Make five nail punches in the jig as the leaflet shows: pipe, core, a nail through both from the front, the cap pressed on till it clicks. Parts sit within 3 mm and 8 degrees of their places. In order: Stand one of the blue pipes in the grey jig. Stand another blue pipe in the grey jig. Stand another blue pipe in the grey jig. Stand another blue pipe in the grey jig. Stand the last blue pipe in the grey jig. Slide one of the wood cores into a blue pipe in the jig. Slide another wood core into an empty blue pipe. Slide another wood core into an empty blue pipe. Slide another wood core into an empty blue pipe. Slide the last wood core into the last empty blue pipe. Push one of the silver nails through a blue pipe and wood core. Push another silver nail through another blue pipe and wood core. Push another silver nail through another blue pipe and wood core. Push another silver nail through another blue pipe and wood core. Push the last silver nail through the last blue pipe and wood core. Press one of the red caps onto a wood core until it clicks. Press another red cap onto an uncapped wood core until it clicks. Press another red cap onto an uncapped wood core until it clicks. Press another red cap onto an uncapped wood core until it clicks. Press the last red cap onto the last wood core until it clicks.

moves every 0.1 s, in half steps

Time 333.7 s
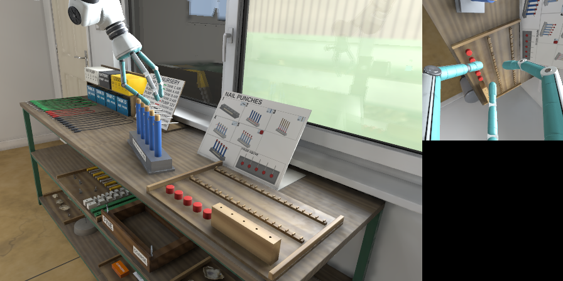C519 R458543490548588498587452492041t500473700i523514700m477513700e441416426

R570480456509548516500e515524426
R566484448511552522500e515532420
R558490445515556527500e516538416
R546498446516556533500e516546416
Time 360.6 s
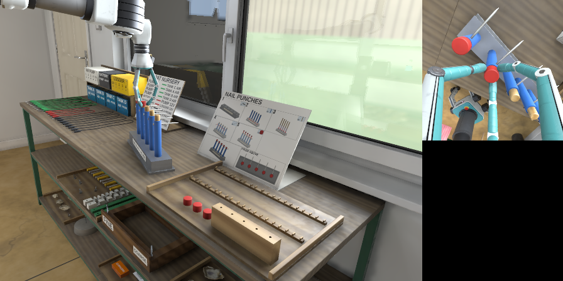C519 R431567569500600499568499427026t500480699i515508699m482511699e439483477

Rt500494500i508505500m495503500
Rt500495501i507505501m496502500
Rt500497501i505503501
hold
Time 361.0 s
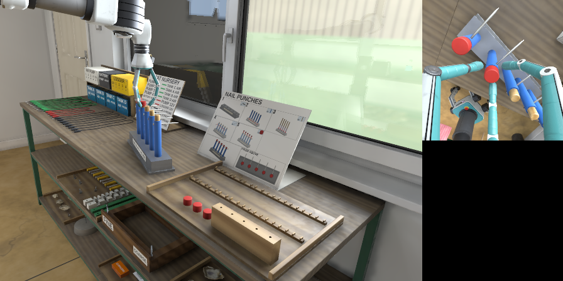C519 R431567569500600499568500427040t500474700i522513699m477513699e439483477

R500480494t500499500
R501458489i501501500
R513444467
R526442435
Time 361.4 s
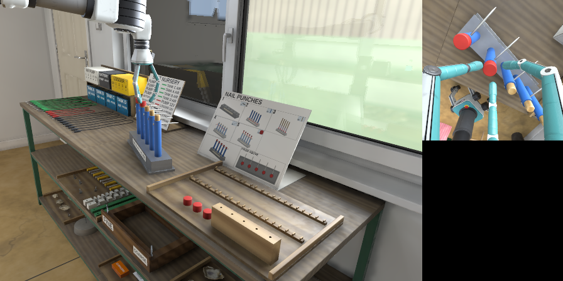C519 R433562566500600499568499427041t500473699i523514700m477513699e440482475

R544456405
R555472385501500502500
R558488374
R559494371
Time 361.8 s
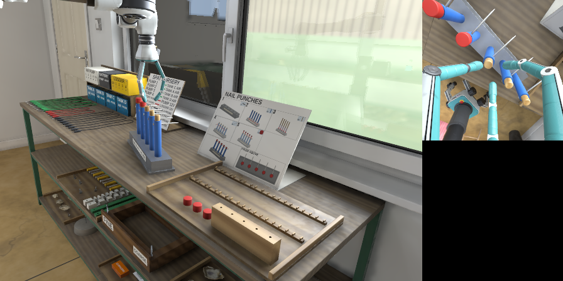C519 R441558548500600500568500427041t500473699i523514700m477513699e450473459

R559496371
R561496371
R561496371e519434392
R561496371e512440396
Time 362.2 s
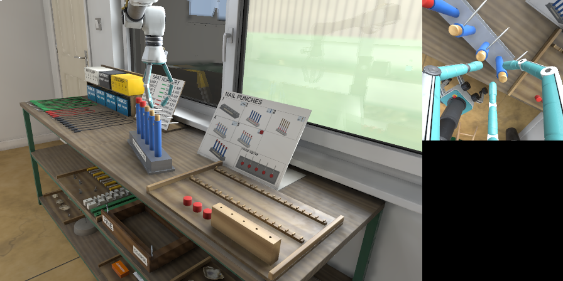C519 R452558528500600500568500427041t500473699i523514700m477513699e455460440

R559504371e506446402
R559516373e500448410
R555536379e496456426
R553556386e496472440
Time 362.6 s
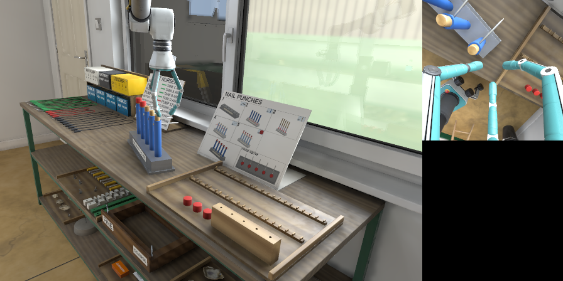C519 R461561508499600500568500427041t500473699i523514700m477513699e455451424

R549572393
R547580396
R548584397
R548584397
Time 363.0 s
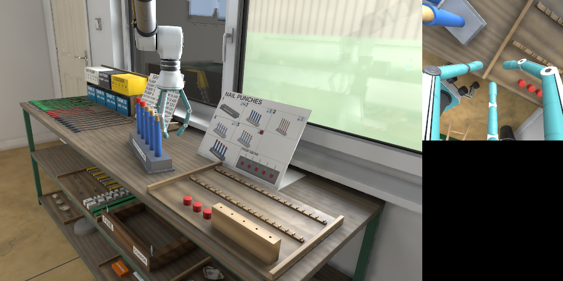C519 R470575491499600500568500427041t500473699i523514700m477513699e455448417

R548584397
R548584397
R549584399e504518499
R546584398e506524505
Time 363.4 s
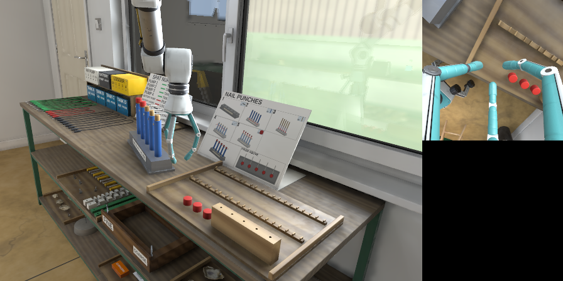C519 R478589474499600500568501427041t500473699i523514700m477513699e454448415

R544582403e506530506
R541576408
R535564422
R529550437501500498500
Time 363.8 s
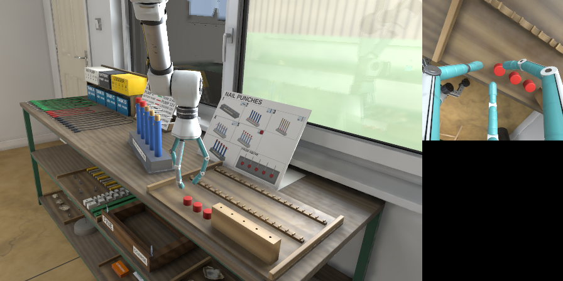C519 R485602460499600500568501427041t500473699i523514700m477513699e455451416

R517532459
R508514477
hold
hold
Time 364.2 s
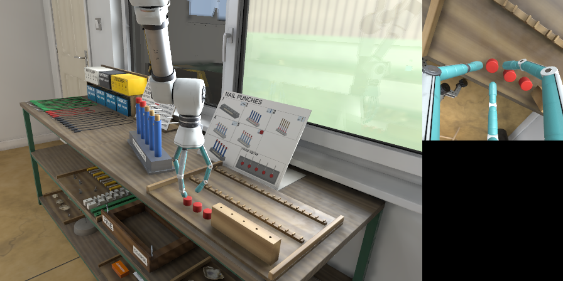C519 R487605456500600500568501427041t500473699i523514700m477513699e456453417

R496498499
hold
R496504501
R496520501
R496538501
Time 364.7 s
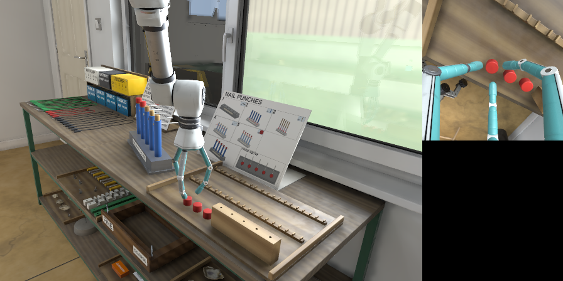C519 R487607456500600500568501427041t500473699i523514700m477513699e456453417

R494546502
R496540501
R496524501
hold
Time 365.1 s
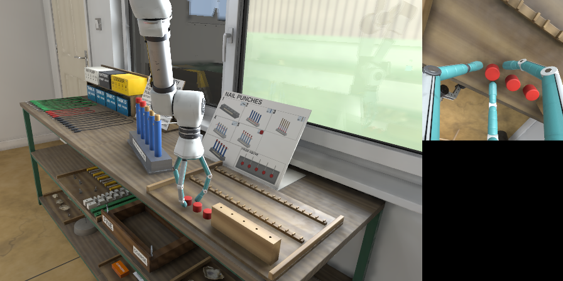C519 R487613456500600500568501427041t500473699i523514700m477513699e456458423

hold
hold
Rt500501500i499499500
Rt500507500i496497500m505497500
Rt500506500m508495500
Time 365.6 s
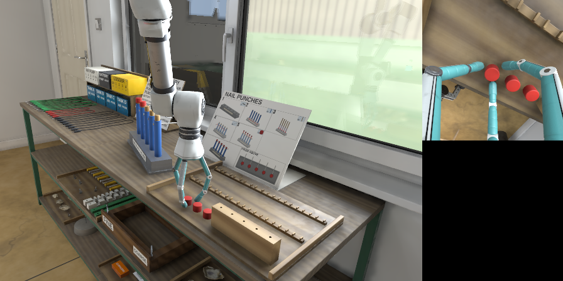C519 R487613456500600500568501427034t500477700i521512700m480512699e456458423

Rt500505500i496497500m504498500
Rt500504500i496498500m504498500
Rt500504500i496498500
Rt500510497i487493496m513492496
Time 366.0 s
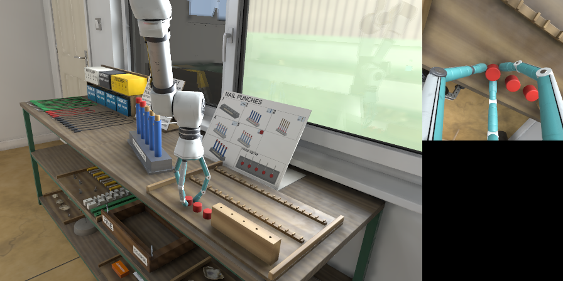C519 R487613456500600500568501427025t500482700i517510700m484510699e456458423

Rt500522491i472484487m529483487
Rt500520492i474485488m527484488
R494480500t500515494i480487491m522487490
R493458504t500514496i481487492
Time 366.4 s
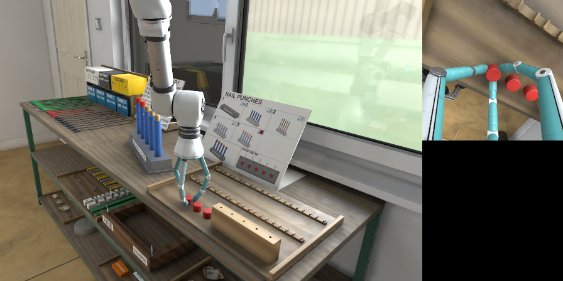C519 R487612457500600500568501427021t500484698i515509699m485509699e456458423

R483432520e497476463
R473416542t500516495i478487491m524487490
R462408566t500517494
R456408582
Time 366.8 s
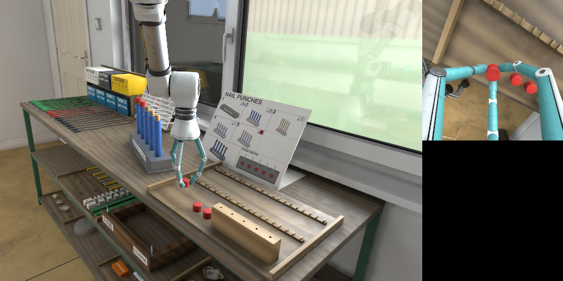C519 R483599464500600501568500427021t500484698i515509699m486509699e455451417

R451410592
R450410595t500517494i477486490m524486489
R448410597t500518494i476486490m525485489e499496504
R450410595i475485489m526485488e502506506
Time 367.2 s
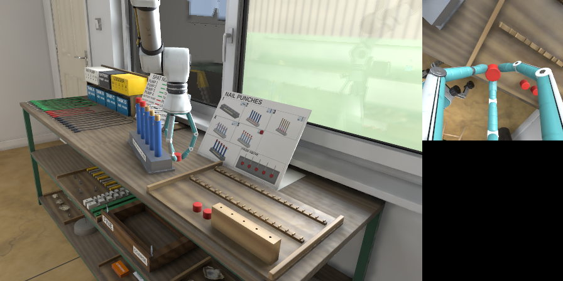C519 R475585479500600500568500427021t500484698i515509699m486508699e454447415

R448410597t500519493m527485488
R450410595i474485488
R448412597t500520493m528484487
R448412596i472484487m529483486
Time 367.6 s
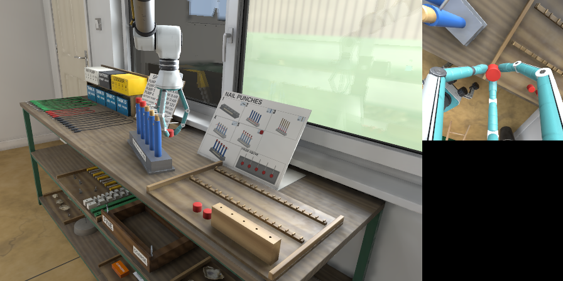C519 R468573493500600500568500427021t500484698i515509699m486509699e454447417

R448414597t500521493i471483487m530483486
R447416600t500521492
R444430605
R440446612i472483487
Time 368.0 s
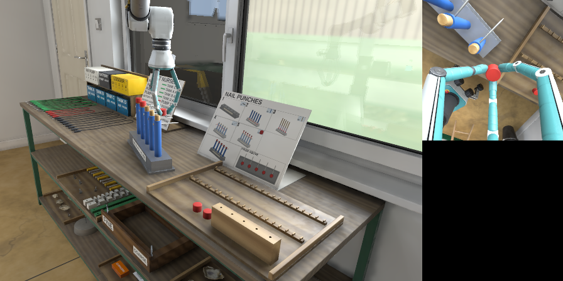C519 R459558512500600500568500427021t500484698i515509699m486509699e455450424

R438468617
R436482620i471482486m531482485
R435492622
R434496620500500500500
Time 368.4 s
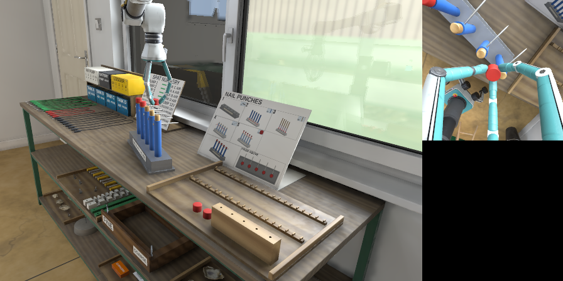C519 R449555532500600500568500427020t500484698i515509699m486509699e455460439

R437502615t500522492i470482485
R441508608
R451514586
R464520561
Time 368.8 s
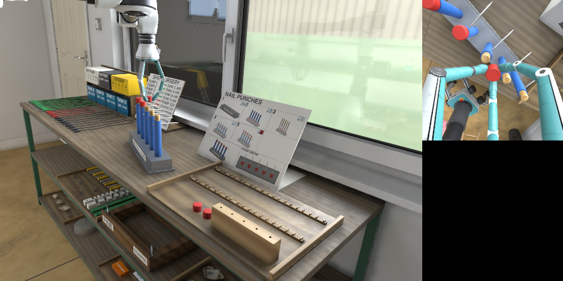C519 R440557549499600499568500427020t500484698i515509698m486509699e451471456

R480518536
hold
R495502504
hold
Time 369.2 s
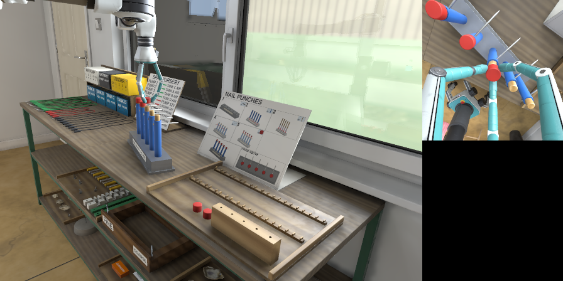C519 R438560553500600500568500427020t500484698i515509698m486509699e449475461

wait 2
R497498497
R497502497499500498500
R495508497
R493510498501500496500
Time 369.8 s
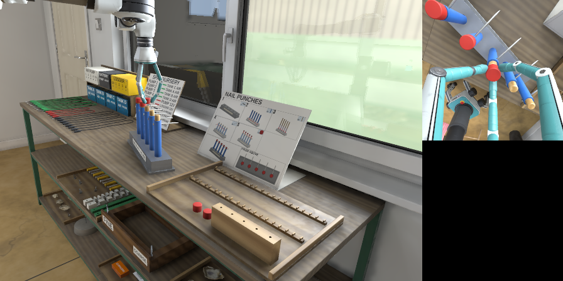C519 R438560553500600500568500427020t500484698i515509698m486509699e448475461

R495512497
R497512497
R499512496t500521493i470483486
R499512496
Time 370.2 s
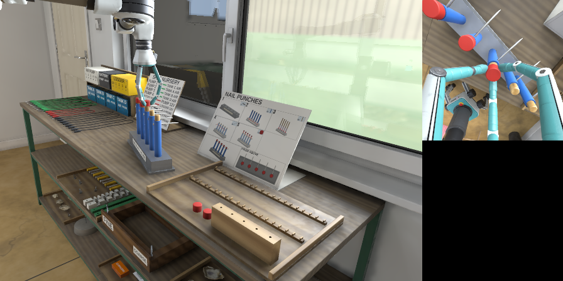C519 R438563553502600500568499427020t500484698i515509699m486509699e448475461

R497512497
R497512497
R497512497
R499512496t500520493i471483486
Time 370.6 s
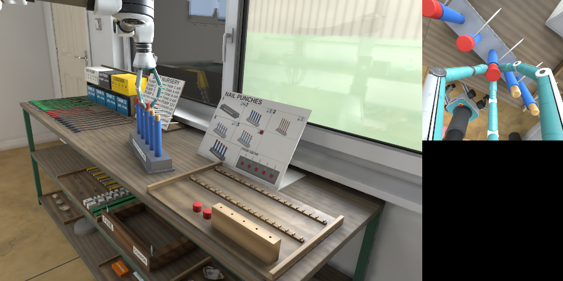C519 R438565553502600500568499427020t500484698i515509699m486509699e448476462

R499512496
R497512497
R498512499
R497514497
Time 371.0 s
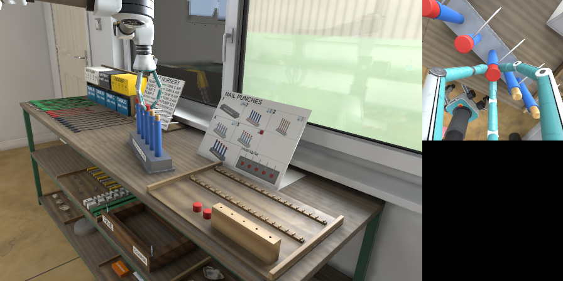C519 R438567553502600500568499427020t500484698i515509698m486508698e448477462

hold
R499498498t500521493i470483486m532482485
hold
R499498498
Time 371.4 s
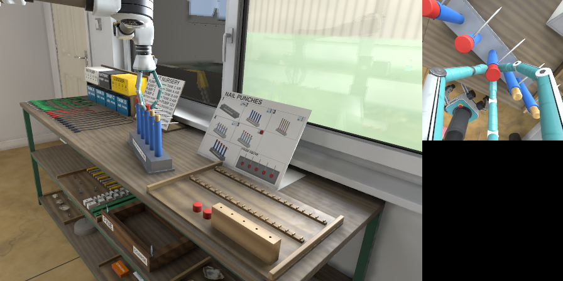C519 R438567553502600500568499427020t500484698i515509698m486508698e448477462

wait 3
Rt500517495i476487490m525486489
Rt500506498i492495497m509495497
Rt500499500i501500500m499500500
Rt500499500i501501500m499501500
Rt500498500i501501500m499501500
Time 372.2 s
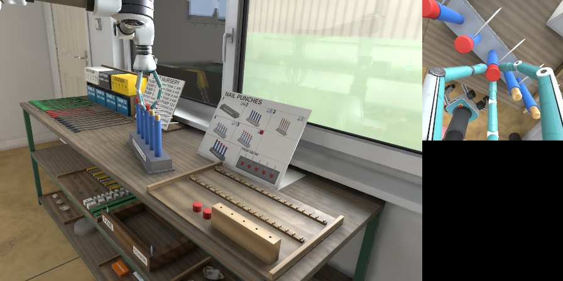C519 R438567553502600500568499427025t500482698i517510699m484509699e448477462

Rt500498500i501501500m499501500
R497498497t500494500i505503500m495503500
Rt500494500i505503500m494503500
Rt500495501m495503501
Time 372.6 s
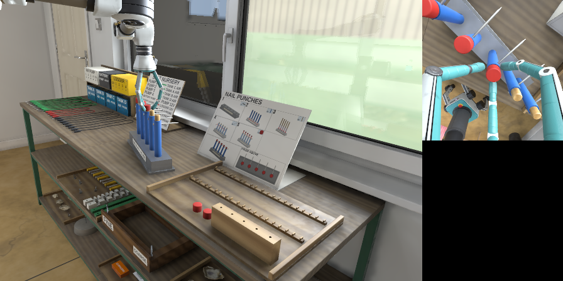C519 R438567553502600500568499427035t500476698i521512699m480512699e448477462

Rt500497501i502501501m497501501
R499492496
R500472494m499500500
R505452484
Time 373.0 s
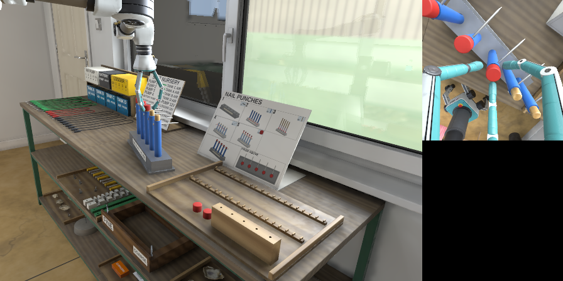C519 R438567553502600500568499427040t500473699i523513700m477513700e448476462

R520442456
R537446424
R554462396
R561478379
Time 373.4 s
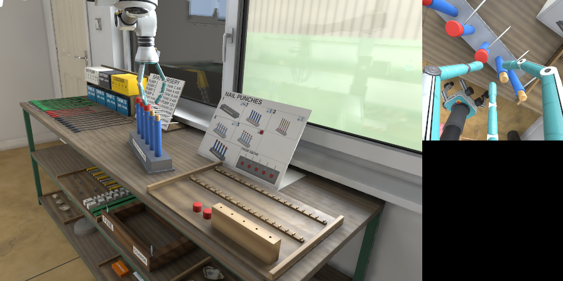C519 R443559543502600500568499427041t500473699i523513700m477513700e452468452

R564488374
R565494371499500502500
R565498371e506430404
R565506371e501440408
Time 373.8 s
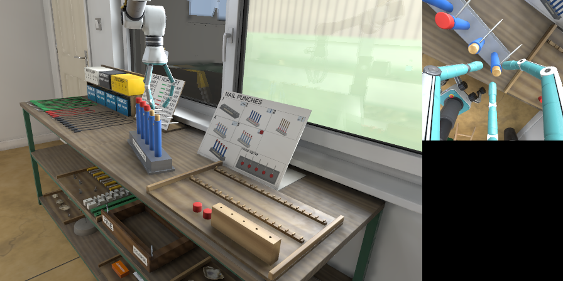C519 R454558523502600500568499427041t500473699i523513700m477513700e455454435

R564524376
R562542381
R559560386
R558568388
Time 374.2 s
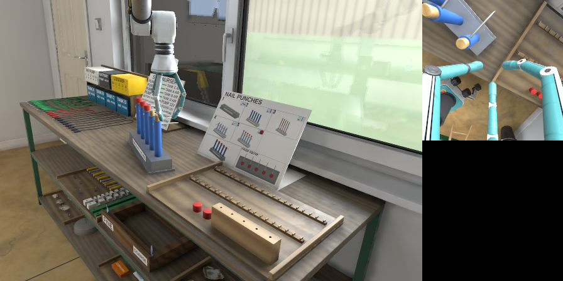C519 R465564503501600500568499427041t500473699i523513700m477513700e454446422

R556574391
R556576391e499498475
R555576391500500500500
R555576391
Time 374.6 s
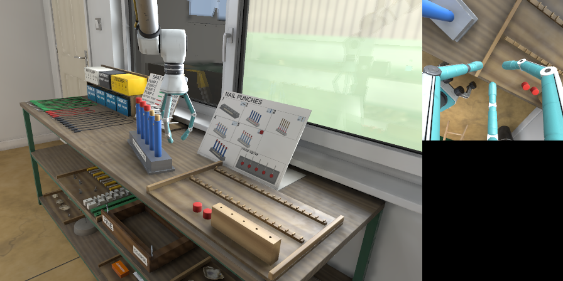C519 R474576486501600500568500427041t500473699i523513700m477513700e453443417

R556576391
R556576391500500500500
R555574393
R553574394e509536501
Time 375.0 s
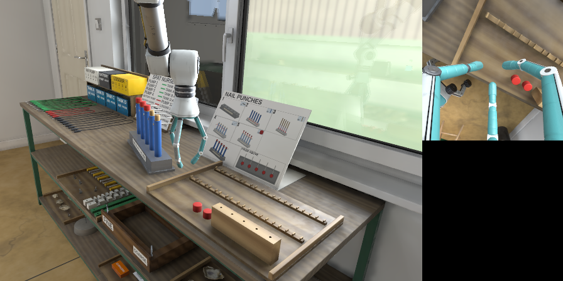C519 R484589468500600500568500427041t500473699i523513700m477513700e454445416

R552572398e511546501
R549566406
R541554421
R530540441
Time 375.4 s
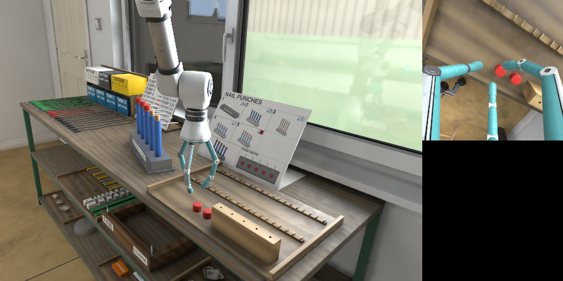C519 R492601452500600500568500427041t500473699i523513700m477513700e455450415

R516524464
hold
hold
hold
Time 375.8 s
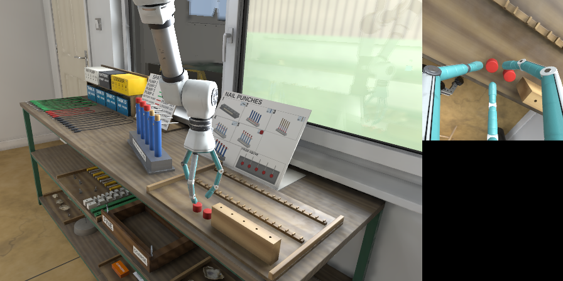C519 R495604448500600500568500427041t500473699i523513700m477513700e455453415

hold
R496518501
R496536501
R494548502
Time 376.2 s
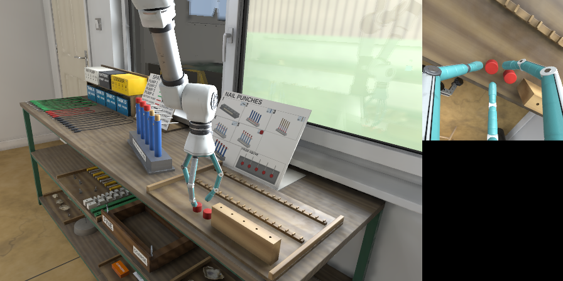C519 R495608448500600500568500427041t500473699i523513700m477513700e456454417

R494544502
R496530501
hold
hold
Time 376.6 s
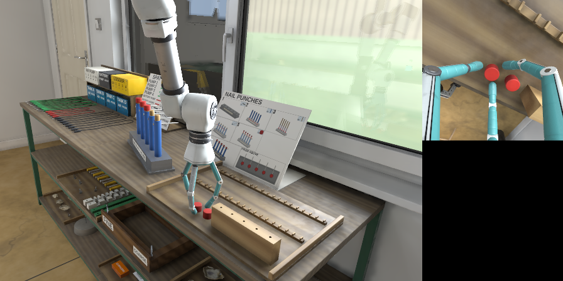C519 R495613448500600500568500427041t500473699i523513700m477513700e457459421

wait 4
R494496500
R492496500
hold
hold
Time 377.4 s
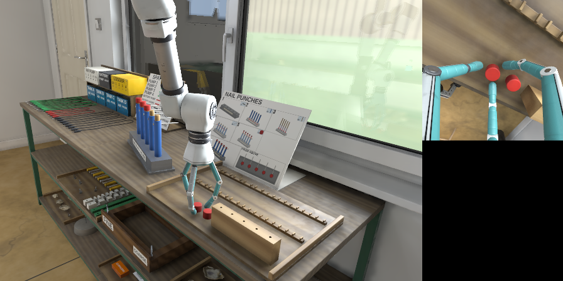C519 R494613448500600500568500427041t500473699i523513700m477513700e457459421

hold
Rt500503500i497498500m503499500
Rt500505500i495497500m504498500
Rt500505500m504498500
Rt500505500i495497500m504497500
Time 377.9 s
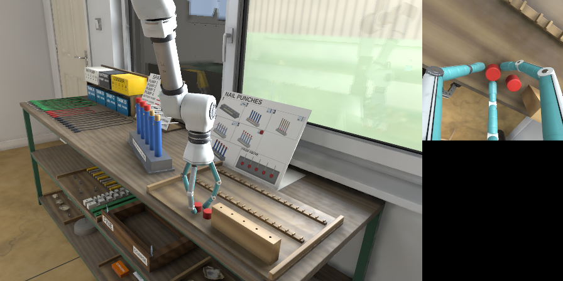C519 R494613448500600500568500427032t500478699i519511700m480512699e457459421

Rt500505500i496498500m504497500
Rm504498500
Rt500508497i489493496m511494496
Rt500518493i476486489m523487490
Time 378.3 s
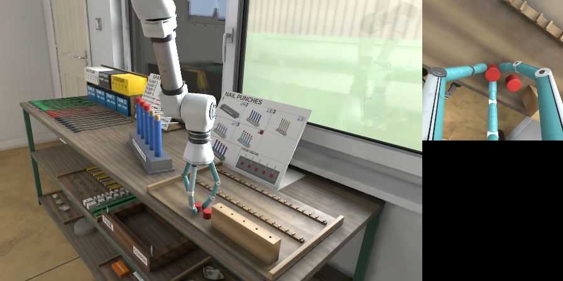C519 R494613448500600500568500427024t500482699i515509700m484510700e457459421

R496492501t500521492i472484487m527484488
R495474504t500519493i474486488
R491450511t500519493i472486487m528484487
R478428532
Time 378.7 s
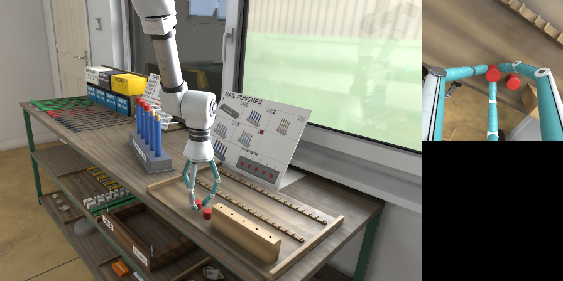C519 R494610449500600500568500427021t500485698i514508699m484509699e456457420

R464416555t500519493i471485487m529483486e493460477
R453412577t500520492i469485486m531482485
R445414594
R443416601t500521493i468485486
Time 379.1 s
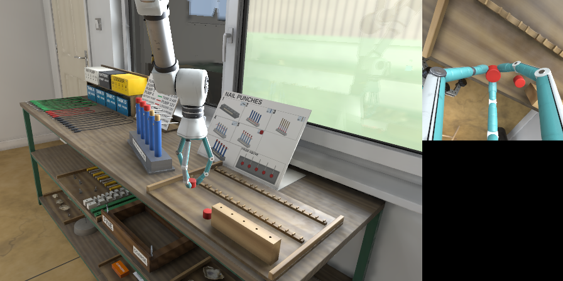C519 R488597460500600500568500427020t500485697i514508699m484509699e454448416

R439418602t500521492i467483484m533481483
R441418602t500522492i466483484m534480483e499494504
R439418602t500521492m534481483
R440418604i466484484
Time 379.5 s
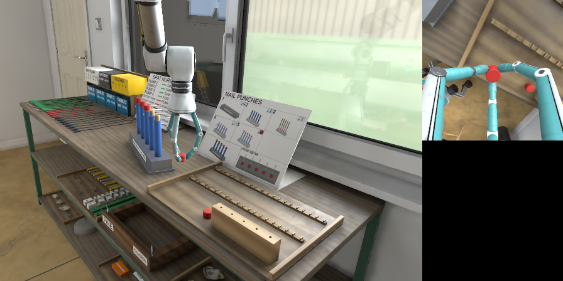C519 R479584476501600500568500427020t500485697i514508699m484509699e454444416

R441418602
R441420602
R441420602
R439420602
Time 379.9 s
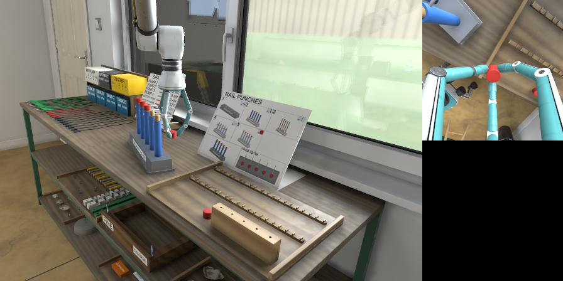C519 R470571493501600500568500427020t500485697i514508699m484509699e454444419

R439420602e508532541
R439426607
R437434609
R435452614
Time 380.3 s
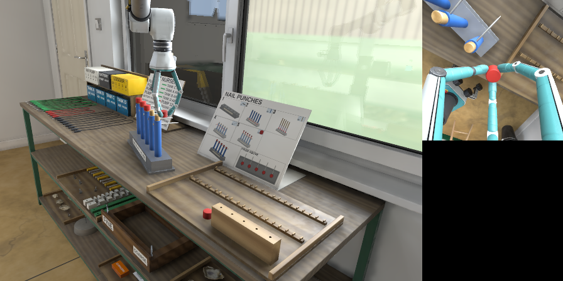C519 R460559511500600500568500427020t500485697i514508699m484509699e455448426

R433472617
R435490614t500521493i465485484m535482483
R440504604
R452516582
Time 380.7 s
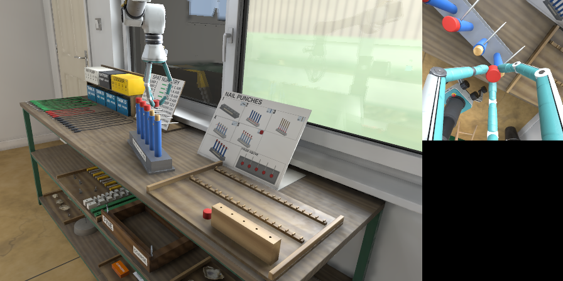C519 R450556530500600500568500427020t500485697i514508699m484509699e455458440

R465522557t500520493i466485484m534482484
R480516529t500519493i467486485m533483484
hold
hold
